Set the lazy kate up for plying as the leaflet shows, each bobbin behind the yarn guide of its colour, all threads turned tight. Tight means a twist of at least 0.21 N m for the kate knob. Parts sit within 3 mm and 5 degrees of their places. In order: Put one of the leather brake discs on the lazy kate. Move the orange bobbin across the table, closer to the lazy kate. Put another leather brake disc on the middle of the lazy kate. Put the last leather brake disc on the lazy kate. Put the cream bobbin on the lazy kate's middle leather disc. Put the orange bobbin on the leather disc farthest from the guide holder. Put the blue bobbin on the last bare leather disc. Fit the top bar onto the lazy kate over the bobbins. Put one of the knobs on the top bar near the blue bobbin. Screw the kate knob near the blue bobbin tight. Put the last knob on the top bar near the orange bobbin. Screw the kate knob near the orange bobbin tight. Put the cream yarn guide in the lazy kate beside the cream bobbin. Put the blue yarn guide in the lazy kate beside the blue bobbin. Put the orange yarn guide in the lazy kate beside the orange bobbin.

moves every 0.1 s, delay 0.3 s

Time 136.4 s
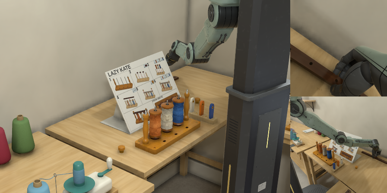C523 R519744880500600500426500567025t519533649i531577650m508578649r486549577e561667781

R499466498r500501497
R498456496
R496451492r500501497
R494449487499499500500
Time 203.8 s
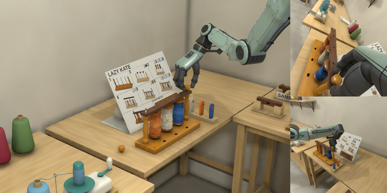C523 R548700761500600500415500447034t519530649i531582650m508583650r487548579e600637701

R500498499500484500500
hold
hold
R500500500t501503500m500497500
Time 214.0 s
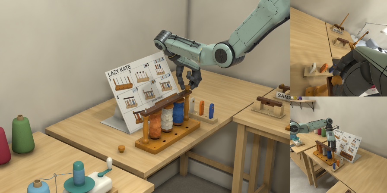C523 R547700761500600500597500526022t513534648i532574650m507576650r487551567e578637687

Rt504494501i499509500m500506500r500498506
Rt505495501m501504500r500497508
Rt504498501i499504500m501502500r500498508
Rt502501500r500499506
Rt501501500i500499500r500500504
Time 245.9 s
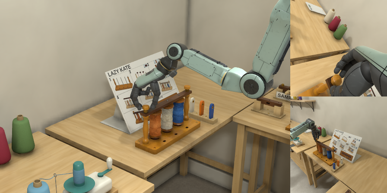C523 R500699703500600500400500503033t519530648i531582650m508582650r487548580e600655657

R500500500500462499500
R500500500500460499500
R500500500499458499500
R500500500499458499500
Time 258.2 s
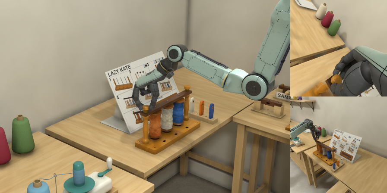C523 R500700703501600499404501528020t520536649i531575650m508575650r487551567e601656654

R500500501500529500500
R500500501500530500500
R500500501500532499500
R500500501500532499500
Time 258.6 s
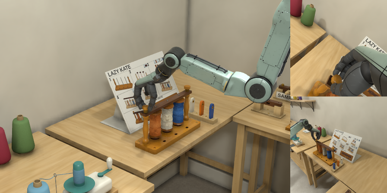C523 R500700703500600500426500567020t520536649i531575650m508575650r487551567e602657650

R500501501500533499500
R500501501500536499500
R500501501499539499500
R500500501499540499500
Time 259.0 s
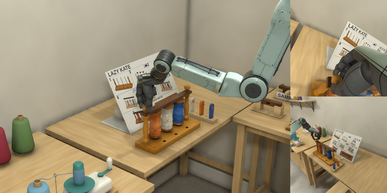C523 R499700703499600500464500593020t520535649i531574650m508575650r487551567e596655650

R500501501499541499500
R501500501500540499500
R501500500500527498500
R501500500499511498500t504520494r500501500
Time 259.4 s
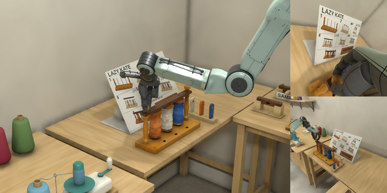C523 R499700703499600500521501598020t519535649i531574650m508575650r487551567e581650651

hold
hold
R501500501499499500500t502512497i499495498m499495498
R501500501499498500500t500502500i500499500m500499500
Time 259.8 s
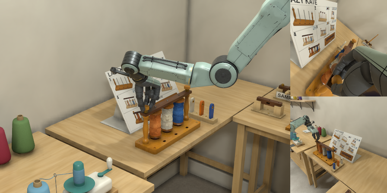C523 R499700703499600501557500582020t518535649i531574650m508575650r487551567e569643654

R501500500499496499500t499500500i500501500m500501500r500499500
R501501500499491499500t499500500
R501501500499478500500t500500499i500501500m500501500
R501501500500465500500t500500499i500501500m500501500
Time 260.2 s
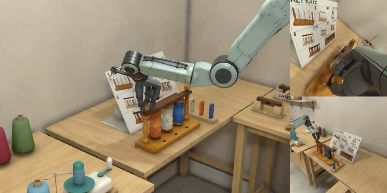C523 R499700703499600500556500583021t519534649i531574650m508575650r487552567e570644654

R501500499500459500500t500497500i500504500m500505500
R501500499500459500500t500496500i500506500m500506500r500499505
R501501500500461500500i500506500r500499506
R501501500500463501500t501499500m500502500r500499506
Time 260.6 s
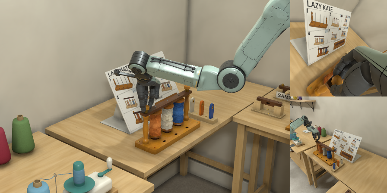C523 R499700703500600499528501596025t519532649i531575650m508577650r487551567e578649652

R500501500500466501500t501501500r500499507
R500500500500468500500r500499506
R501500500500468500500
R501500500500469501500r500500502
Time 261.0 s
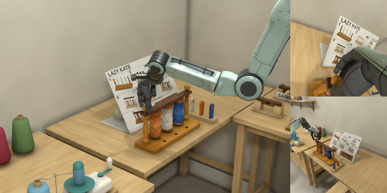C523 R500700703500600499469501595034t519529649i531582650m508583650r487550573e594655650

R500501500499470501500
R500501500499470501500
R500500500499471500500
R500500500500471500500
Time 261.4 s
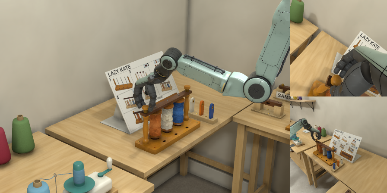C523 R500700703501600500429500570033t519530649i531582650m508583650r487549579e601657650

R500500500500470500500
R500500500499470500500
R500500500499469500500
R500500500499467500500
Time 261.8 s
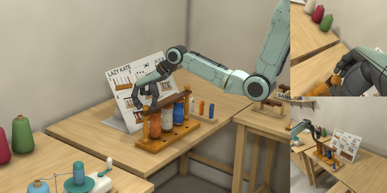C523 R500700703501600500405500532033t519530649i531582650m508583650r487549579e602656653

R500500500499466500500
R500500501500465500500
R500500500500462499500
R500500500499460499500
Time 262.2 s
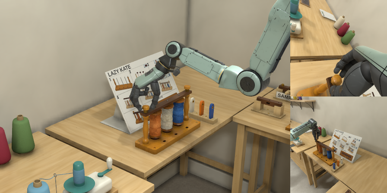C523 R500700703500600500401500484033t519530649i531582650m508583650r487549579e596654661

R500500500499459499500
R500500500500458499500
R500499500500458499500
R500499500500460499500
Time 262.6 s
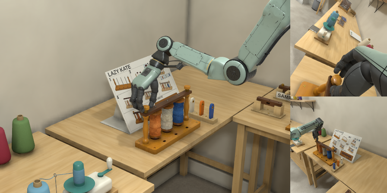C523 R499700703500600501426500433033t519530649i531582650m508583650r487549579e585647672

R501499500500461499500
R501499499500466499500
R500499499500481499500
hold
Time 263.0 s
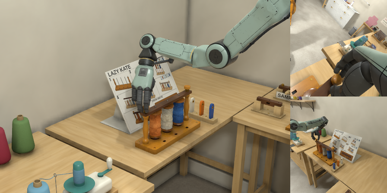C523 R499700703499600501479500402033t519530649i531582650m508583650r487549579e569634682

hold
hold
Rt500502500i500497500m500497500
Rt500505500i500495500m500495500
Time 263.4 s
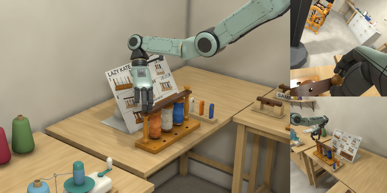C523 R499700703500600500511500401033t519530649i531582650m508583650r487549579e560625685

Ri500495500m500495500
Rt500504500i500495500m500494500
Rt500499500i500495500m500495500
Ri500495500m500499500
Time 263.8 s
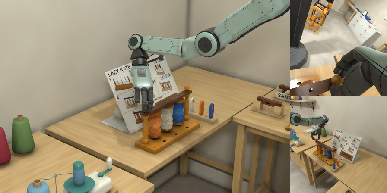C523 R500700703500600500510500401029t519532649i531580650m508580650r487549579e560625684

Rt501506498i499498499m500497498
Rt501514497i499496498m500495497r500500497
Rt502518496i499495498m500493497
Rt501514497m500494498r500500496
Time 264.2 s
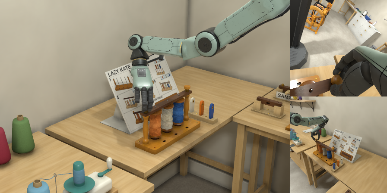C523 R500700703500600500510500401024t519532649i531575650m508576650r487549579e560625684

R500500500500505500500r500500497
R500500500500520500500i499493498m499493497r500500497
R500500500500533500500t501514496m499492497r500500497
R501500500500539501500t502515496i498492498r500500497
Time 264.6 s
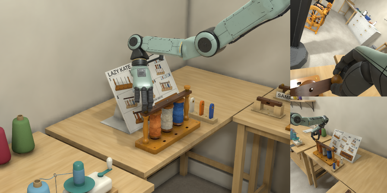C523 R499700703500600500509500400021t520536648i531575650m508576650r487549576e560625685

R500500500500542501500t502517495m500491497r500501497
R500500500500542500500t502518495i498491497r500501497
R500500500500542500500r500501497
R500500500500541501500
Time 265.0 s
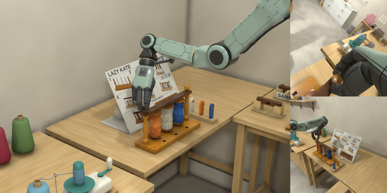C523 R500700703500600500461501408020t519536648i531575650m507575650r487549572e572636681

R500500500500540501500r500501498
R500500500501538500500
R500500500501535500500
R500500500500534501500
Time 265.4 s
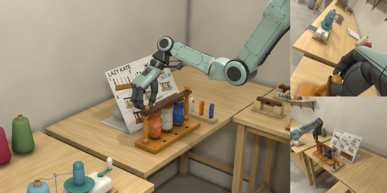C523 R500700703501600500414500450020t519536648i531575650m508575650r487550569e587648670

R500500500500533501500
R500500500500531500500
R499500500500529500500
R499500501501529500500
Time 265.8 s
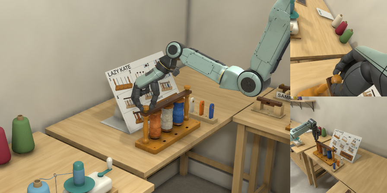C523 R500700703500600499400500501020t519536648i531575650m508575650r487551568e598655659

R500500501501530500500
R500500501500530500500
R500500501500529500500
R500500501500529500500
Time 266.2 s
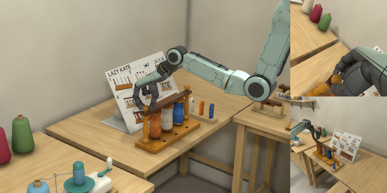C523 R500700703500600500411500545020t519536648i531575650m508575650r487551568e602657652

R500500501500531500500
R500500501500532499500
R500500501500532499500
R500500501500533499500
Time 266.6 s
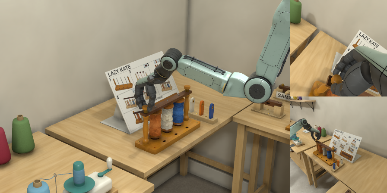C523 R500700703499600500440500580020t519536648i531575650m508575650r487551568e601657650

R500500501500536499500
R500500501500539499500
R500500501500540499500
R500500501499541499500
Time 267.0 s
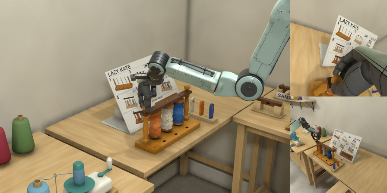C523 R500700703499600500486500599020t519535649i531575650m508575650r487551568e592654650

R500500501499540499500
R501500501499526499500
hold
R501500501499502499500t504518495m500492497r500501500
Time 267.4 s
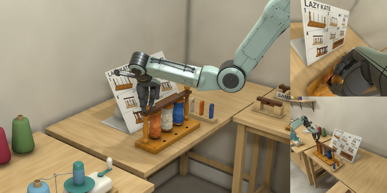C523 R499700703499600500545500589020t518536648i531574650m508575650r487551568e576647652

hold
R501500501
Rt503515496i498494498m500494497
R501500501500499500500t501506499i499498499m500498499
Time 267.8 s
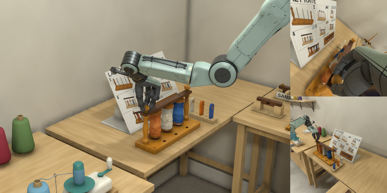C523 R499700703500600500559500581020t518535649i531574649m508575650r487551568e569643654

R501500501500498500500t500499500i500501500m500501500
R501500501499496500500
R501501501499492499500m500501500
R501501500499479499500t500500499i500501500m500501500
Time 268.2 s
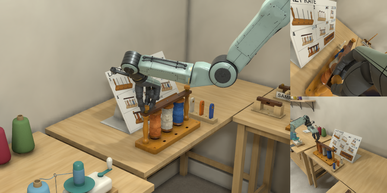C523 R499700703499600501558500582021t518534649i531575649m508575650r487552568e569643654

R500501499500465500500t500499500i500503500m500503500
R502500499500460500500t500496500i500506500m500506500r500499503
R502500500500460500500r500497507
R501501500500461501500t501498500r500497508
